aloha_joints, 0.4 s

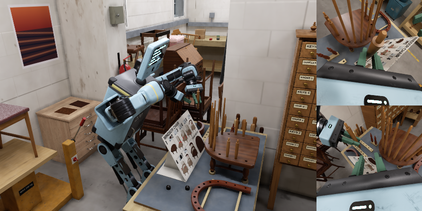R joints 151 46 -95 127 -90 44 41, 445 -31 1187, 48 67 -57, 81 -59 -1, 30. L joints 143 55 -94 128 -92 50 32, 476 103 1132, 50 -57 -65, -76 -65 -1, 16. Torso joints 407. Base. Camera 890 -1379 1755, -40 83 -39, 91 42 -2
[2.496, 0.954, -1.645, 2.230, -1.598, 0.881, 0.561, 0.15, 2.641, 0.796, -1.650, 2.221, -1.572, 0.776, 0.710, 0.28, 0.407, 0.000, 0.000, 0.000]

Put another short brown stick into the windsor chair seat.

[2.479, 0.713, -1.642, 2.169, -1.679, 0.830, 0.684, 0.00, 2.642, 0.795, -1.648, 2.220, -1.571, 0.776, 0.710, 0.28, 0.407, 0.000, 0.000, 0.000]
